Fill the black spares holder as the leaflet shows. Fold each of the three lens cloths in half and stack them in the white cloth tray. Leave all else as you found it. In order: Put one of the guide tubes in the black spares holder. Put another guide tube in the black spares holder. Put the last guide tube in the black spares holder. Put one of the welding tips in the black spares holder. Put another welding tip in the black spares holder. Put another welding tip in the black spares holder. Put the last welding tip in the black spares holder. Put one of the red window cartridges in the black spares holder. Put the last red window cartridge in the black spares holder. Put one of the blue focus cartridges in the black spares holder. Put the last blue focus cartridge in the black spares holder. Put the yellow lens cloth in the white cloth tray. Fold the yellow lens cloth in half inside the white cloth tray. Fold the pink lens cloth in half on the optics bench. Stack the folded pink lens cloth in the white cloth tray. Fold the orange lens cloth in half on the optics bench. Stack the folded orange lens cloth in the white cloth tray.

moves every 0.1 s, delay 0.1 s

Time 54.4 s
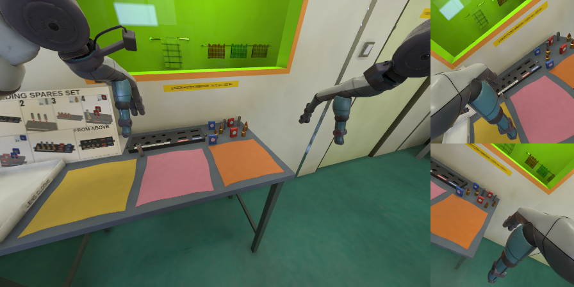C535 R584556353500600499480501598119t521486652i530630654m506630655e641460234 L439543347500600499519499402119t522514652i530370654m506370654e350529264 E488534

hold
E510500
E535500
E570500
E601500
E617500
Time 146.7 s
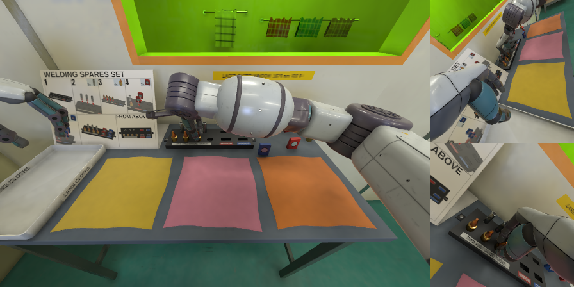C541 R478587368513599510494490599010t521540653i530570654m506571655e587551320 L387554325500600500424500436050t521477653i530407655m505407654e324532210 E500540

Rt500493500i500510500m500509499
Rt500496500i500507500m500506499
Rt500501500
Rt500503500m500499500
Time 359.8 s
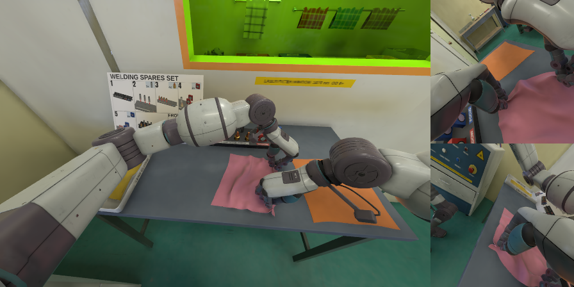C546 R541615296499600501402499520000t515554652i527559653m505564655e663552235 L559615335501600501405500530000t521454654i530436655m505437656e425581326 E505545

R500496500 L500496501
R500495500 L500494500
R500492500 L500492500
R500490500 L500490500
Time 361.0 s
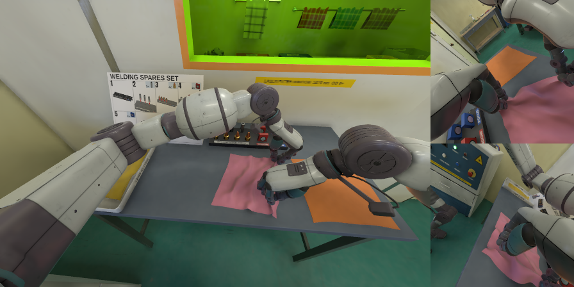C546 R541606296499600501402499520000t516554652i530561654m505566655e663549234 L559606335501600501405500530000t521454654i530436655m505437656e426577327 E505545

hold
Ri500500499
Rt502501500i500499500m500498499
R501501500t502499500i501501500m500500499
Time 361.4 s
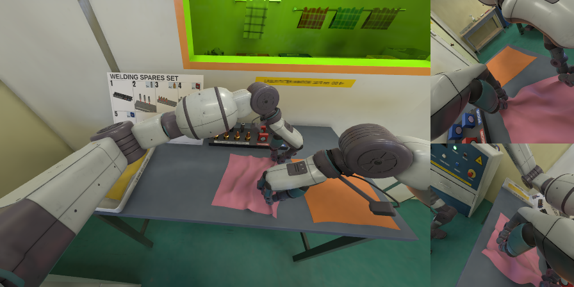C546 R540606296499600501402499520000t519552652i531565654m505566655e663549235 L559605335501600501405500530000t521454654i530436655m505437656e426577327 E505545

R501502500t501490501i501509502m500509501
R502505501t502482501i501515502m499521503
R502507501t501479500i500520501m500514499
R503509501t501486500i499516500m500511498
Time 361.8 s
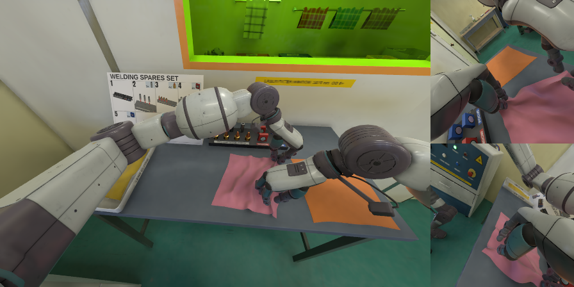C546 R541607296499600501402499520017t520540653i532576656m505579657e663549234 L559605335501600501405500530000t521454654i530436655m505437656e426577327 E505545

R502510500i498507499m501504498
R502511500
R501511500i499499499
R500511500t501501500i499499499
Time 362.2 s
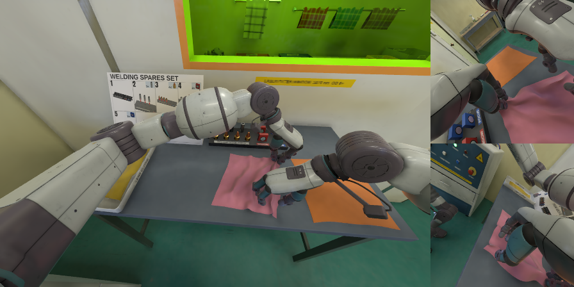C546 R542611296499600501402499520035t521530653i530586655m506585654e663550234 L559605335501600501405500530000t521454654i530436655m505437656e426577327 E505545

R500510500
R500509501
R500506501
R500503500
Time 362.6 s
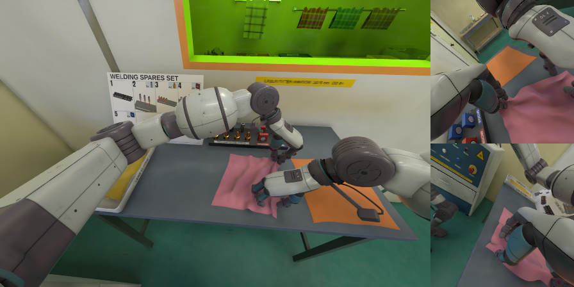C546 R542615297499600501402499520034t521531653i529585654m506585654e663552233 L559605335501600501405500530000t521454654i530436655m505437656e426577327 E505545

R500501500
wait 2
Rt500502500i500497500m500497500
R500501500t500504500i500495500m500495500
Rm500495500
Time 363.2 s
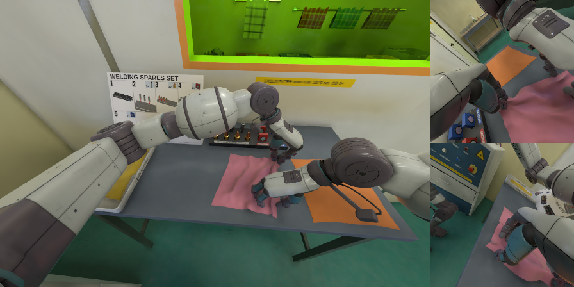C546 R542616297499600501402499520031t522532653i529583655m506584654e663552234 L559605335501600501405500530000t521454654i530436655m505437656e426577327 E505545

Rt500503500i500495500m500495500
Rt500503500i500495500m500495500
Rt500503500i500495500m500495500
Rt500503500i500495500m500495500
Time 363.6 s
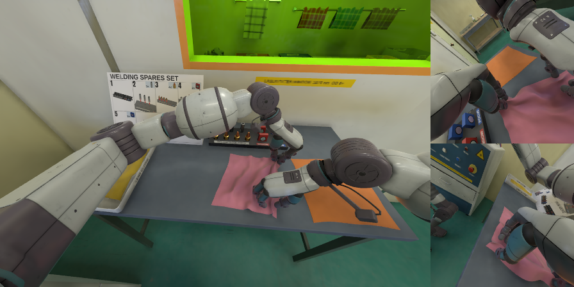C546 R542616297499600501402499520021t522536653i529577655m506577655e663552234 L559605335501600501405500530000t521454654i530436655m505437656e426577327 E505545

Rt500503500i500495500m500495500
Rt500504500i500495500m500495500
Ri500495500m500495500
Rt499504500i500495500m500495500
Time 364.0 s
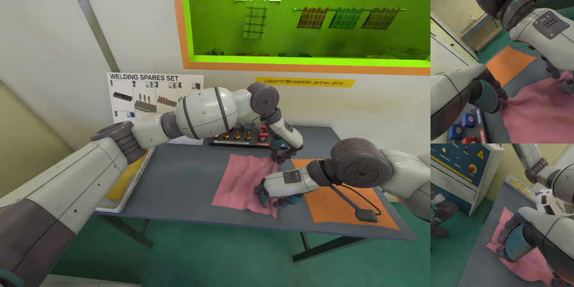C546 R542616297499600501402499520011t522540653i529571655m506571655e663552234 L559605335501600501405500530000t521454654i530436655m505437656e426577327 E505545

Rt499504500i500494500m500495500
Rt500504500i500494500m500495500
Rt500504500i500494499m500495499
Rt500504500i500495499m500495500
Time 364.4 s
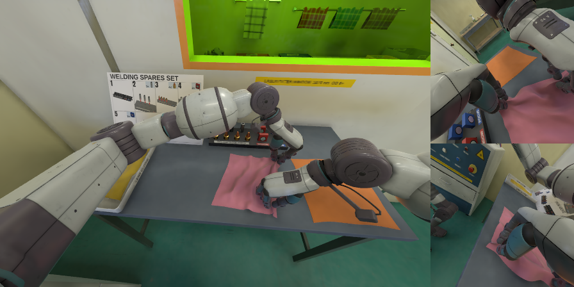C546 R542616297499600501402499520000t521544653i529565655m506565655e663552234 L559605335501600501405500530000t521454654i530436655m505437656e426577327 E505545

Rt500505500
Rt500506500
Rt500504499
Rt501508498i500493498m500497499
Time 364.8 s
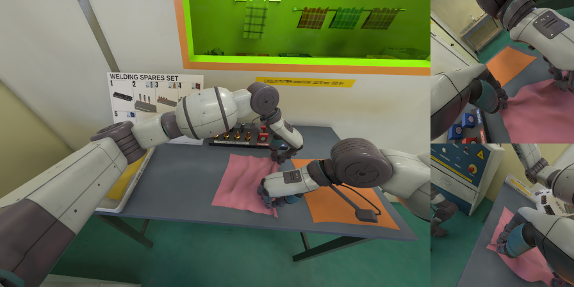C546 R542616297499600501402499520000t521546654i530565655m506561655e663552234 L559605335501600501405500530000t521454654i530436655m505437656e426577327 E505545

Rt501511497i500490497m500496498
hold
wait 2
R500498500 L500498500
R500496500 L500497500
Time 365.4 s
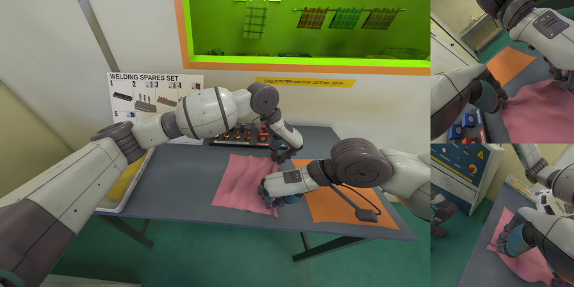C546 R542616296499600501402499520000t521546654i530563655m505560655e663552234 L559605335501600501405500530000t521454654i530436655m505437656e426577327 E505545

R500493500 L499494500500499500500
R500489500 L498492500
R500485500 L496489500500498500500
R499482500e501491502 L494488500500498500500e494491502
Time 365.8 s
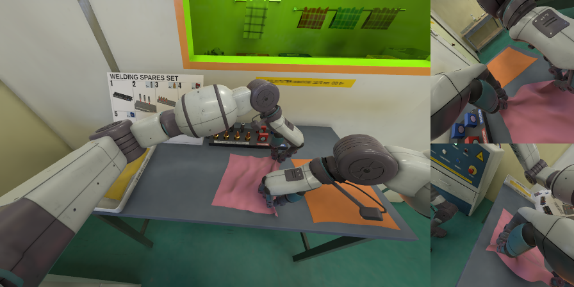C546 R542612296499600501402499520000t521546654i530563655m505560655e663552233 L559603335501600501404500529000t521454654i530436655m505437656e426576328 E505545

R498481499 L492488501500498500500
R497480499 L491487502499498500500
R496480500 L491488502499497500500
R495480500499500500500 L491487502499497501500
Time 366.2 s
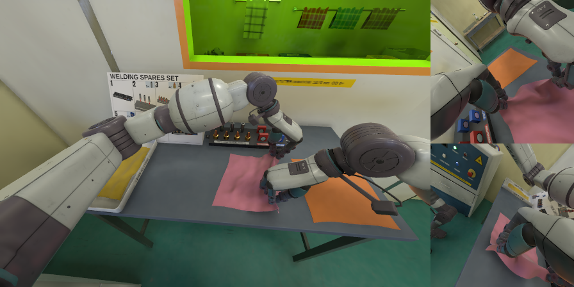C546 R541604296499600501402499520000t521546654i530563655m505560655e663548234 L555598336501600501404501526000t521454654i530436655m505437656e423573328 E505545

R494480500 L490488503500498501500
R493480500 L490487503500498500500
R492481499 L490488502500498500500
R493482499 L491489502499498500500
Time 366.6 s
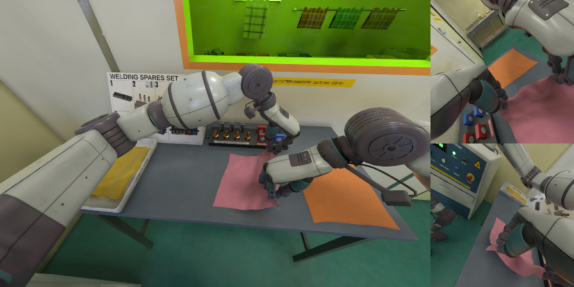C546 R538596296500600500402500520000t521546654i530563655m505560655e663547238 L551592337500600501403500523000t521454654i530436655m505437656e419570328 E505545

R494485500 L493491502499498501500
R495488500 L494493502
R497492500 L496494501500499500500
R498494500 L497496501
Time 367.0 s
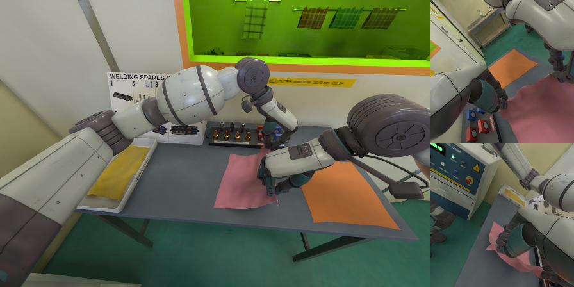C546 R536591296500600500402500520000t521546654i530563655m505560655e662546241 L549589338500600500402500521000t521454654i530436655m505437656e417569329 E505545

hold
hold
R500500500
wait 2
E508500
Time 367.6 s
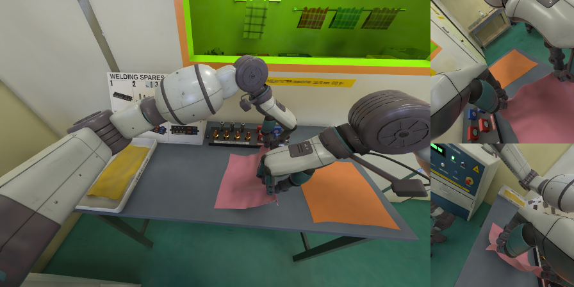C546 R536590296500600500402500520000t521546654i530563655m505560655e662546241 L548588338500600500402500520000t521454654i530436655m505437656e416568328 E505545

E531500
E565500
E599500
E622500
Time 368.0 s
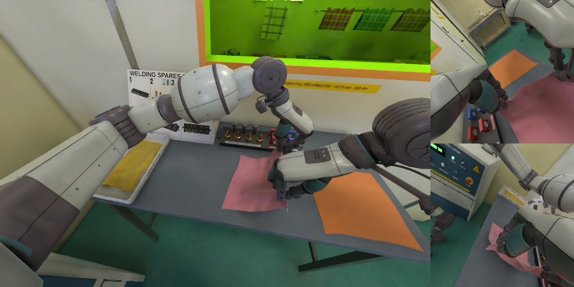C546 R545590290500600500406500533000t521546654i530563655m505560655e662546218 L563588330500600500406500534000t521454654i530436655m505437656e431568339 E513545

E628500
E614500
E583500
hold
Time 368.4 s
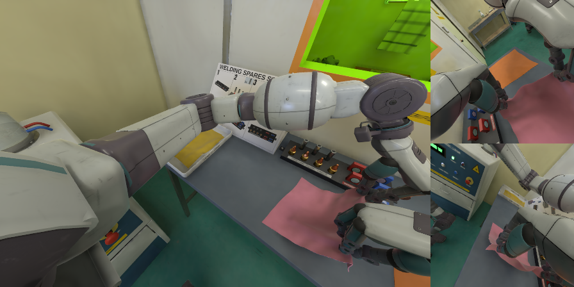C546 R568590260500600500433500574000t521546654i530563655m505560655e637546141 L603588286500600500433500575000t521454654i530436655m505437656e491568357 E541545

hold
hold
hold
hold
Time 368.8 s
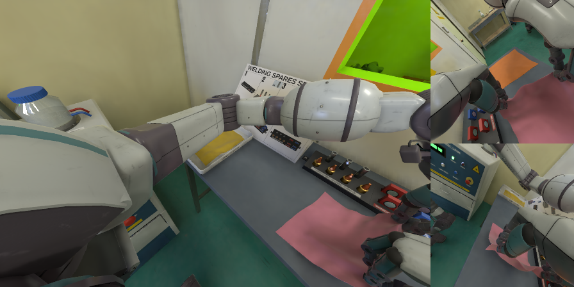C546 R571590251500600500442500581000t521546654i530563655m505560655e626546126 L608588273500600500442500582000t521454654i530436655m505437656e506568357 E548545

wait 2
R499498501 L499498501
R498497503 L498496503500499500500
R496494505 L496494506
R495491507e505495512 L494492509
R494488509500499500500 L493489512500499500500
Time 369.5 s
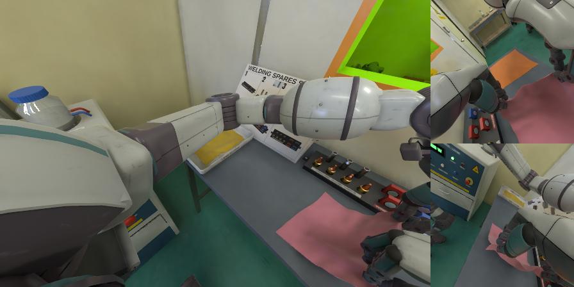C546 R570588253500600500442499581000t521546654i530563655m505560655e627545128 L607587275500600500442500581000t521454654i530436655m505437656e504567358 E548545

R493485511 L492487514
R490482514500499500500 L490484517500499500500e488489509
R489479516500498500500 L488482519500499500500e486488510
R487477519 L486478522500498500500e484486511
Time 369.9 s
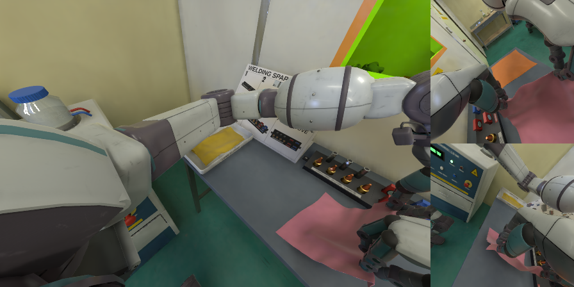C546 R567583257500600500441500581000t521546654i530563655m505560655e629544134 L604582280500600500441500581000t521454654i530436655m505437656e501565360 E548545

R486475520500498500500 L485477524500498500500
R485473522500498500500 L484474526500498500500
R483473523500498500500 L483475527500498501500
R481475525499498500500e509486546 L482476527500498501500
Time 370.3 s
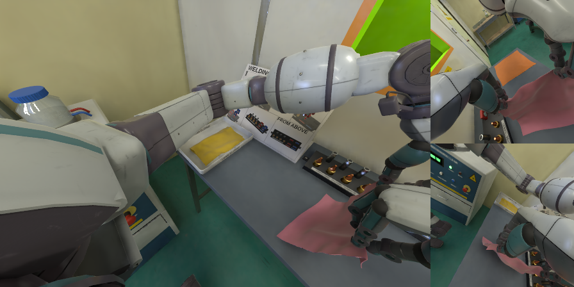C546 R562573265500600500439500579000t521546654i530563655m505560655e634541149 L599573289501600500439501579000t521454654i530436655m505437656e493560365 E548545

R480478526500498500500e506485547 L481477528500498501500
R479481527500498500500e505487546 L479480529500498500500
R477484527500498500500e503488547 L477482529500498500500
R476486529 L476485529500498501500
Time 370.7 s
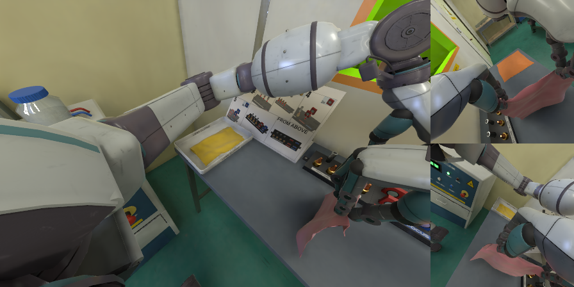C546 R553563276500600499436500577000t521546654i530563655m505560655e637534172 L590563302501600500436501577000t521454654i530436655m505437656e481555370 E548545

R475489529501499500500 L475486529
R474492529 L474490530e469493508
R474494529 L474492531
R474495530 L473494531501499500500
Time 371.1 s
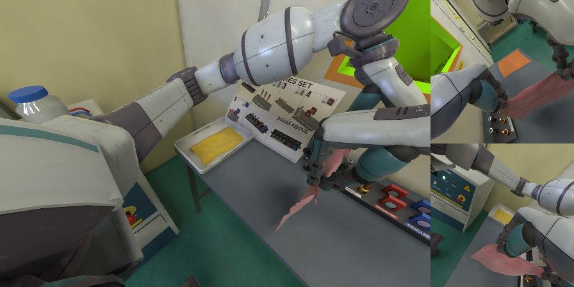C546 R544559286500600499435501576000t521546654i530563655m505560655e637531187 L581558313500600500435500576000t521454654i530436655m505437656e473553373 E548545

R474497530e491490544 L473496531
R474499530e490490542 L473498531
R474500529e489491540 L473499531
R475500529 L473500531
